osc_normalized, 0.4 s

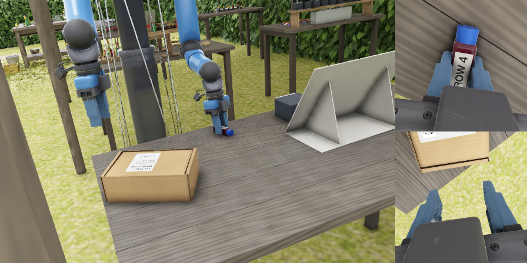R 672 -221 230, 4 2 -100, 92 -39 3, 56. L 451 202 18, 14 7 -99, 42 -91 0, 26. Base. Camera 1612 -206 536, -89 24 -39, 30 95 -11

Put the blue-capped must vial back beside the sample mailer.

[0.000, 0.000, 0.000, 0.000, 0.000, 0.000, -0.20, 0.006, -0.004, 0.384, 0.000, 0.000, 0.000, 0.51, 0.000, 0.000, 0.000]
